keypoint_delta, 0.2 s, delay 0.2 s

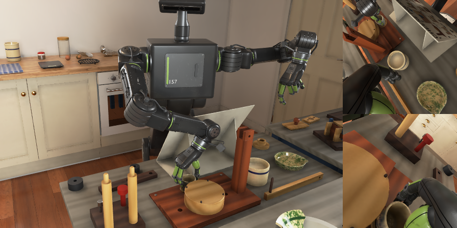R 78 674 982, 1 100 2, -88 2 -48, 50, tips 20 6 124, 25 71 126, 6 70 124, -10 43 56, -22 42 51. L 512 371 1183, 42 88 20, 79 -47 39, 96, tips 15 10 124, 23 -101 125, 6 -103 125, -10 -40 66, -21 -39 60. Base. Camera 1483, 1 37 93, 100 -3 0

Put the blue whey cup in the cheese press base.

R500497501519499510481500489t499489500i500518500m500517500r500499502l500499501 L500565500468520484531482515t500479501i500523500m500521500r500500500l499500501 B500500500
